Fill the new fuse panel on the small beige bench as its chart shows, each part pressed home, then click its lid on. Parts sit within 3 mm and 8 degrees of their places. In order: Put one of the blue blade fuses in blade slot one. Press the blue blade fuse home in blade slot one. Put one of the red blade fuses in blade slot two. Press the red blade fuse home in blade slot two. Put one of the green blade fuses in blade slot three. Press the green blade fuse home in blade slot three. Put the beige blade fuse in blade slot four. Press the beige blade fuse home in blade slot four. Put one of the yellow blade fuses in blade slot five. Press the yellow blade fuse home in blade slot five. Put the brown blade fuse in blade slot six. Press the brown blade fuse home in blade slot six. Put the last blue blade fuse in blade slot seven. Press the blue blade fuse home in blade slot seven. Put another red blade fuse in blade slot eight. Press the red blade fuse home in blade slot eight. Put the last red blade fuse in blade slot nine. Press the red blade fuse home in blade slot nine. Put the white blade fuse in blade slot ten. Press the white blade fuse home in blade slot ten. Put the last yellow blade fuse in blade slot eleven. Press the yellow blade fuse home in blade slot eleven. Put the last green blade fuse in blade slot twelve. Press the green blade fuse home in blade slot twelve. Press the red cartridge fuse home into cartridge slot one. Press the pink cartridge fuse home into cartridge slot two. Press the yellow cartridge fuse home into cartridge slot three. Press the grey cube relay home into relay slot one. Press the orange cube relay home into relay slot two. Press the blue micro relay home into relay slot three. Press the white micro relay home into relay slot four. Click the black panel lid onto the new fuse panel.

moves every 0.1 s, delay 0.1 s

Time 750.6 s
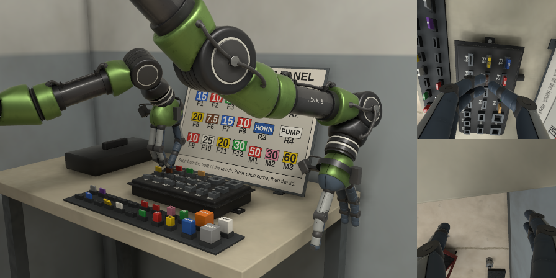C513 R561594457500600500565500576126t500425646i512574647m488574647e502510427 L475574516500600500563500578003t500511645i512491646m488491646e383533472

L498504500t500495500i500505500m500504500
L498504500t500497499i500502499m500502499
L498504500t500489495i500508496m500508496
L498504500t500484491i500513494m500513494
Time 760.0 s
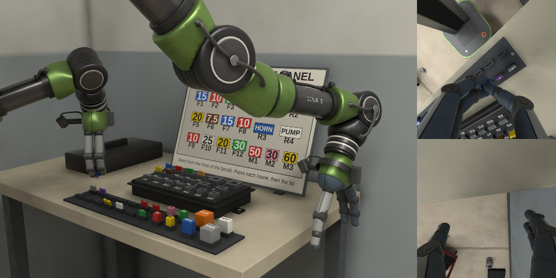C513 R560594457500600500565500576126t500425646i512574647m488574647e502510427 L438574501501599488492512599000t500504642i512493646m488500643e359535463

L564497514496496503500
L565498514496496503500
L565498515496496502500
L564498515497496502500
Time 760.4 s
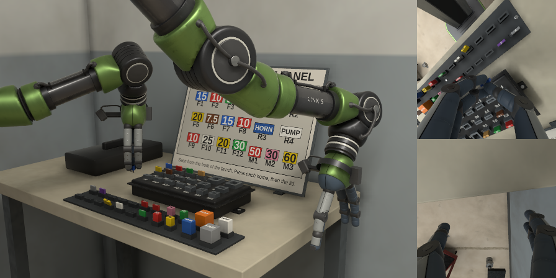C513 R561594457500600500565500576126t500425646i512574647m488574647e502510427 L459573506498599483488516598000t500504642i512493646m488500643e382533471

L558501514497496502500
L548504511497496502500
L532507508
L517508504499498500500
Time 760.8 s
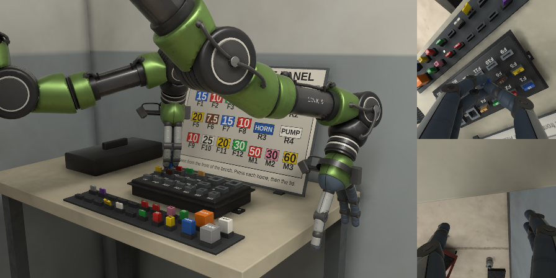C513 R561594457500600500565500576126t500425646i512574647m488574647e502510427 L479574511495598479483520597000t500504642i512493646m488500643e403526478

L506507502
Lt500482490i500523487
hold
hold
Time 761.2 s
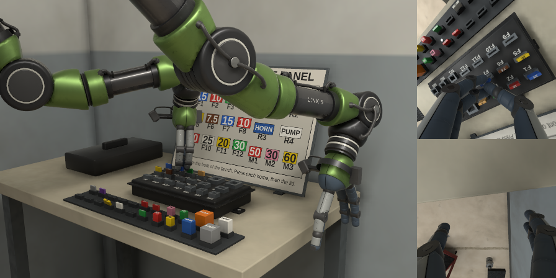C513 R560594457500600500565500576126t500425646i512574647m488574647e502510427 L483576512495597478481521596000t500504642i512493646m488500643e407523479

L499500500500500500500
hold
hold
hold
L498500499
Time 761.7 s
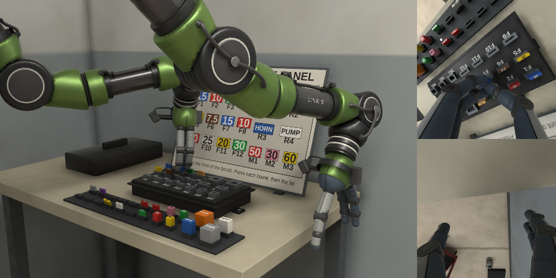C513 R561594457500600500565500576126t500425646i512574647m488574647e502510427 L484577512495597478481521596000t500504642i512493646m488500643e408523479

L497502499499500499500
L497503499
L497503499
L498503500
L498503500
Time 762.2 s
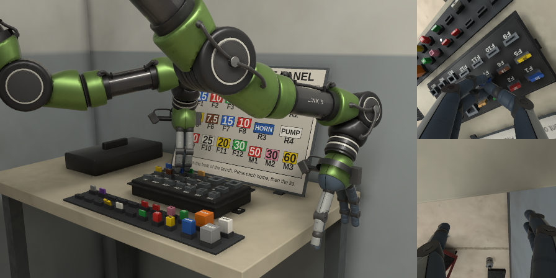C513 R561594457500600500565500576126t500425646i512574647m488574647e502510427 L483577512496597477482522596000t500504642i512493646m488500643e407523479

L498503500i500524486
L498504500
L498506499
L498507499
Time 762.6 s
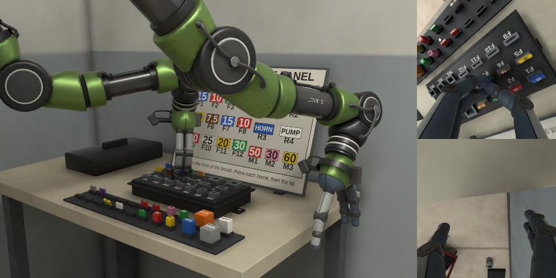C513 R561594457500600500565500576126t500425646i512574647m488574647e502510427 L483578512496597477482522596000t500504642i512493645m488500643e407524479

L498508499
L498508499
L497508500
L497508500
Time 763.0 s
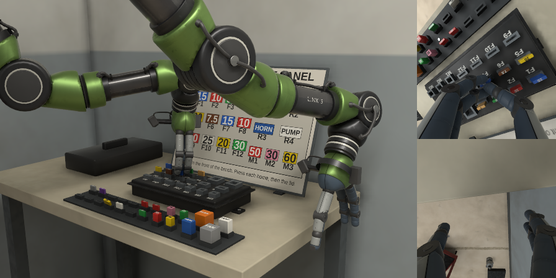C513 R560594457500600500565500576126t500425646i512574647m488574647e502510427 L483579512496597477481522596000t500503642i512493645m488500643e407523479

L497509499t500483492i500524486
hold
L497509499
Lt500480488i500520490
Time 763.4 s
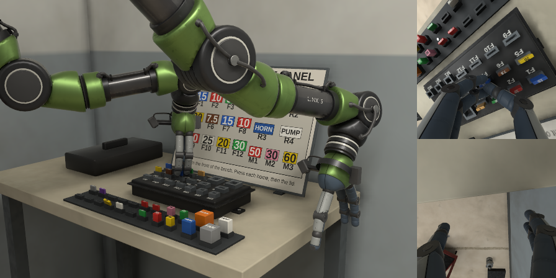C513 R560594457500600500565500576126t500425646i512574647m488574647e502510427 L483580512496597477482522596000t500502642i512493645m488500643e407523479

hold
hold
L498504498
L498500498
L498499498
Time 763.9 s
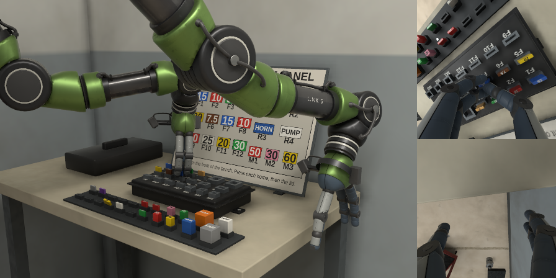C513 R560594457500600500565500576126t500425646i512574647m488574647e502510427 L483580512496597477481522596000t500502641i512492646m488500643e407523480

hold
hold
hold
Lt500490495i500511495m500507497
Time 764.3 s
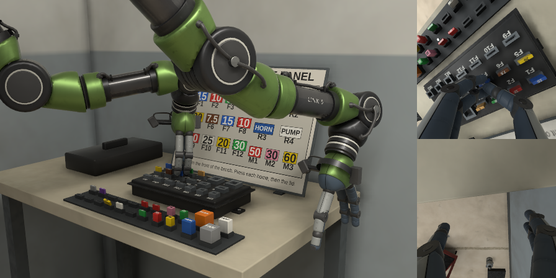C513 R561594457500600500565500576126t500425646i512574647m488574647e502510427 L483579512496597477481522596000t500502641i512492646m488500643e407524479

L499500499t500499500i500501500m500501500
Lt500501500i500499500m500499500
Lt500502500i500497500m500498500
Lt500503499i500497499m500497499
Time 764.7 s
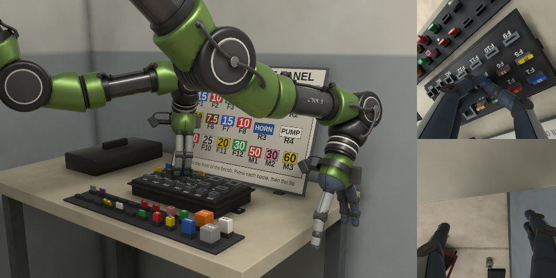C513 R561594457500600500565500576126t500425646i512574647m488574647e502510427 L483579512496597477482522596000t500504642i512490647m488497644e407524479

hold
Li500498500
Li500499500
L498497500
L498494500
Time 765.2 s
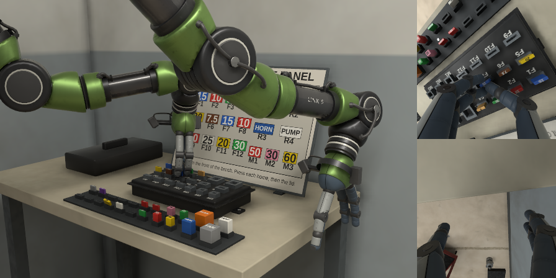C513 R561594457500600500565500576126t500425646i512574647m488574647e502510427 L483580512496597477482522596000t500507641i512488646m488495643e407524479

L498491500501503499500t500500501
L499490500502508499500t500499501
L499491499503513498500
L498493499504518497500t500499500
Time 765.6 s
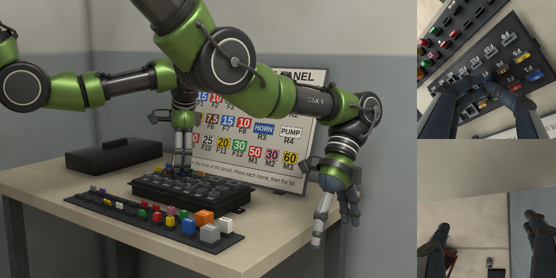C513 R561594457500600500565500576126t500425646i512574647m488574647e502510427 L483577512495598479489520597000t500506642i512488646m488495643e406524478

L498495498505520496500t500503501m500496502
L497497498505522496500t500506502m500494502
L497497498506523496500t500507503i500499501m500493503
L497497498506524496500
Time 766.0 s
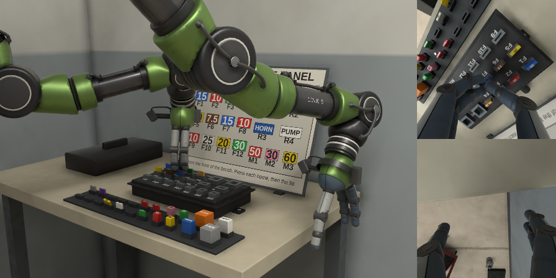C513 R561594457500600500565500576126t500425646i512574647m488574647e502510427 L483576511495599486514515598005t500511644i512487646m488490645e401527476

L498497498506524496500t500503501
L497497498505523496500m500498501
L497497498505523496500t500501500
L497497498505522496500
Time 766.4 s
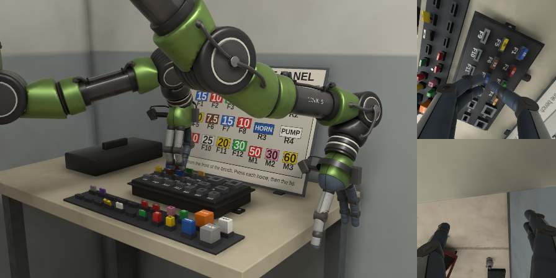C513 R561594457500600500565500576126t500425646i512574647m488574647e502510427 L482575511496600494540507591010t500514645i512486647m488487647e395530474

L497497498505521496500
L497497498504519496500
L497498499504515497500
hold
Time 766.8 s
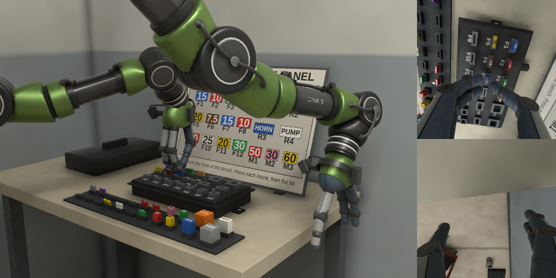C513 R561594457500600500565500576126t500425646i512574647m488574647e502510427 L482574510499600500560501580010t500514645i512486647m488487647e390531472

L499499500501504499500
hold
L499499500
hold
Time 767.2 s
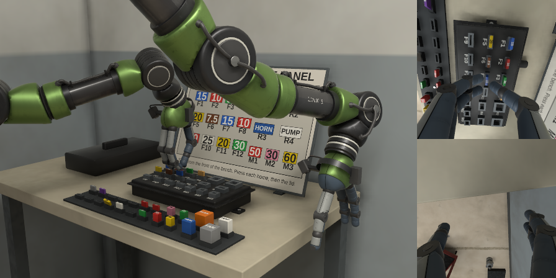C513 R561594457500600500565500576126t500425646i512574647m488574647e502510427 L482574511500600500563500578010t500514645i512486647m488487647e389532472

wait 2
L498500499t500497501i500505500m500505500
L497501499t500496501i500506500
L497503499t500496501i500506500m500506500
L498504499t500494500i500506500m500506500
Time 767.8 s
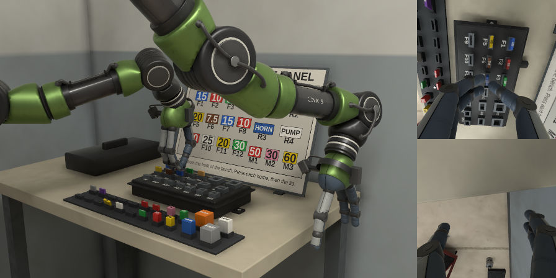C513 R561594457500600500565500576126t500425646i512574647m488574647e502510427 L481574510500600500563500578003t500511646i512491647m488491647e388532472

L499504500t500496499i500503499m500502499
L499503500t500488494i500509496m500509496
L499503500t500480489i500516492m500515492
L498503500t500476485i500520490m500519490
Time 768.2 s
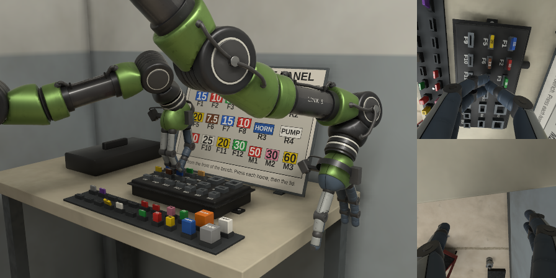C513 R561594457500600500565500576126t500425646i512574647m488574647e502510427 L482576510500600500563500578000t500504644i512496645m488496645e388532472

L498504500t500483491i500514493m500514494
L498505500t500479487i500518490m500518491
L498507500
L498508500
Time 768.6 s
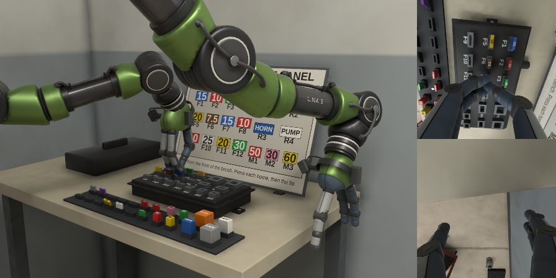C513 R560594457500600500565500576126t500425646i512574647m488574647e502510427 L482576510501600501563499578000t500504643i512497646m488497645e388532472

L497509500
hold
hold
L497509500
hold
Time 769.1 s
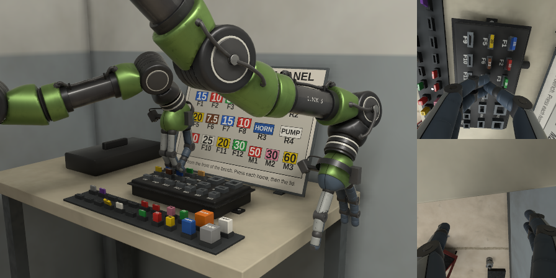C513 R560594457500600500565500576126t500425646i512574647m488574647e502509427 L482576510501600501563499578000t500504644i512497645m488497645e388532472

hold
L497510500
L497511500
L497512499
L497512499
L496511499
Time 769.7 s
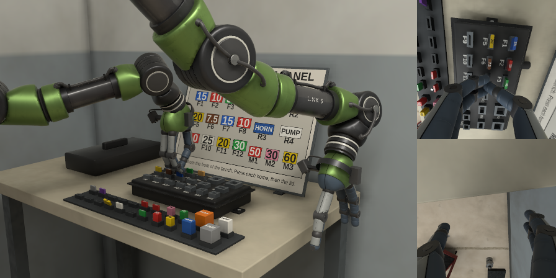C513 R560594457500600500565500576126t500425646i512574647m488574647e503509427 L482577510501600501563499578000t500504644i512497645m488497645e388532472

L496512499
L496513499
hold
L496514499
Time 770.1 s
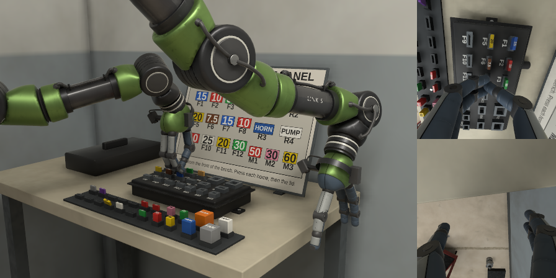C513 R560594456500600500565500576126t500425646i512574647m488574647e503509427 L482577510501600501563498578000t500504644i512497645m488497645e388532472

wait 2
L497510499
L497506499
L498502500
L498498500
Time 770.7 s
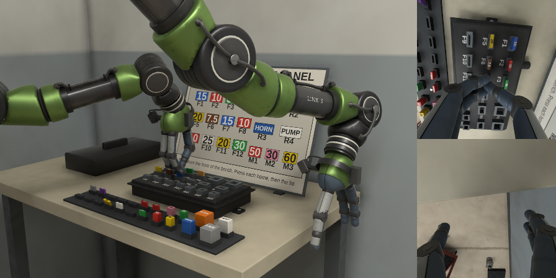C513 R560594457500600500565500576126t500425646i512574647m488574647e503509427 L482577510501600501563499578000t500504644i512497645m488497645e388532472

L498494500
L498491500m500517491
L498490500t500486492i500511494m500511494
L499490500t500499499i500499499m500499499
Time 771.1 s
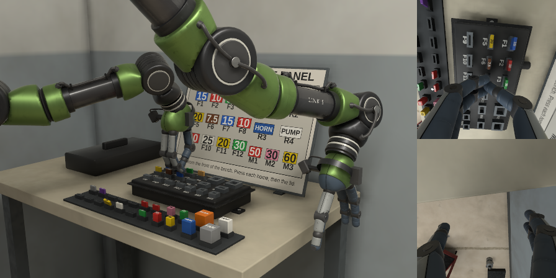C513 R561594457500600500565500576126t500425646i512574647m488574647e502510427 L482575511500600500563500578000t500501642i512498645m488498645e388532472

L498495499t500512503i500489502m500489502
L499498500t500512503i500489502m500489502
hold
Lt500505501
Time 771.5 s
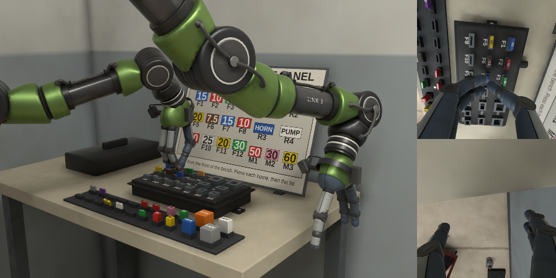C513 R560594457500600500565500576126t500425646i512574647m488574647e502510427 L482574510500600500563500578005t500511645i512489646m488489647e389532472

hold
hold
hold
L496499495
L493499491500499500500
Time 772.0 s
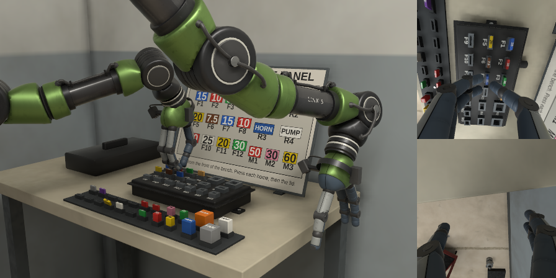C513 R561594457500600500565500576126t500425646i512574647m488574647e502510427 L482574511500600500563500578011t500514645i512487647m488487647e388532472

L488499483499494500500
L483499476498488500500t500499500i500501500m500502500
L479500469497483501500t500496499i500504499m500504499
L476500465497480501500t500499500i500501500m500501500
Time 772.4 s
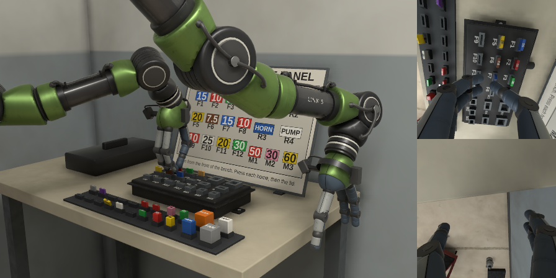C513 R561594457500600500565500576126t500425646i512574647m488574647e502510427 L478574505500600499556501583010t500514645i512487647m488487647e385533469

L475500463496478501500t500499500i500501500m500501500
L475502463496477501500
L477506467496476501500
L480512472496476502500
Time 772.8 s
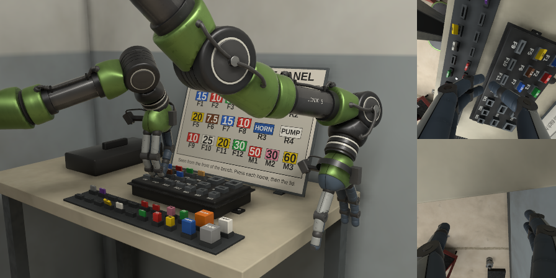C513 R561594457500600500565500576126t500425646i512574647m488574647e502510427 L470574492500600495534505594007t500512645i512488647m488489647e380534466

L485517480496477502500
L490521487496478502500
L494519493496479501500
L497515497497481501500
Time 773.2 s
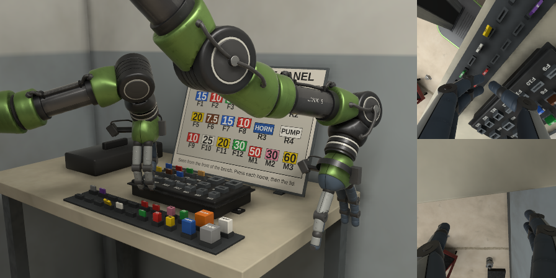C513 R561594457500600500565500576126t500425646i512574647m488574647e502510427 L466580485500600491507509599007t500512645i512488647m488489647e379534466

L498510499498487501500
L498506499
hold
hold
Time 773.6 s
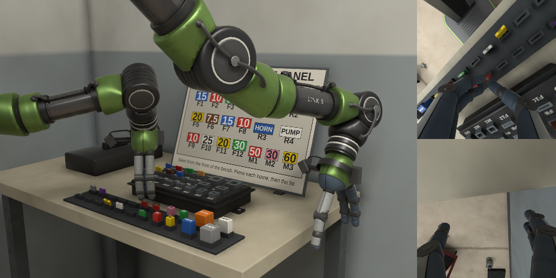C513 R561594457500600500565500576126t500425646i512574647m488574647e502510427 L466583485501599488493512599007t500512645i512488647m488489647e381534466

L499500500
L499500500
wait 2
L499503500
L499506500
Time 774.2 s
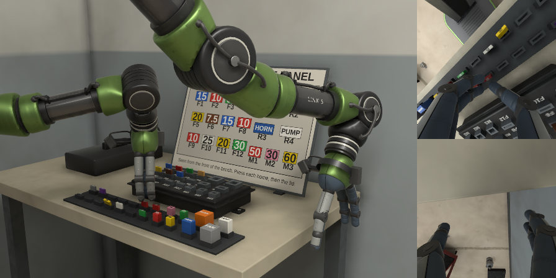C513 R561594457500600500565500576126t500425646i512574647m488574647e502510427 L466584485501599488493512599007t500512645i512488647m488489647e381534466

L499508500
L498508500
L498507500
L498505500
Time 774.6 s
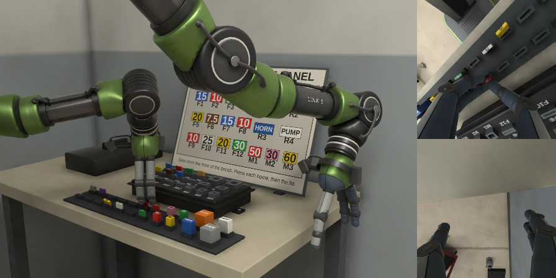C513 R561594457500600500565500576126t500425646i512574647m488574647e502510427 L466587485501599488493512599006t500512645i512488647m488490647e380534466

L499503500
Lm500497500
hold
Lt500496500i500504500m500502501
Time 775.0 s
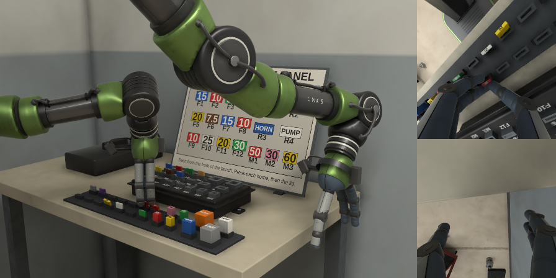C513 R560594457500600500565500576126t500425646i512574647m488574647e502510427 L466587485501599488493512599006t500512645i512488647m488491645e380534466

Lt500495500i500505500
Li500505500
Lt500495500i500505500m500504500
Lt500497499i500503499m500502499
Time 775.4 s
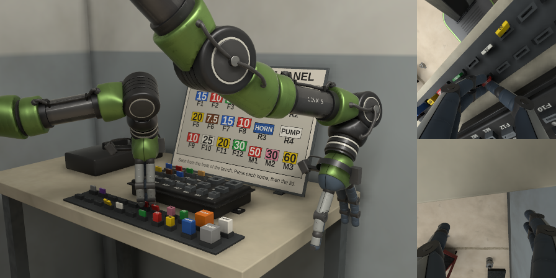C513 R561594457500600500565500576126t500425646i512574647m488574647e502510427 L466587485501599488493512599000t500508646i512492647m488493647e380534466

Lt500495497i500505497m500504498
Lt500494496i500506496m500504497
Lt500493497i500507497m500504498
hold
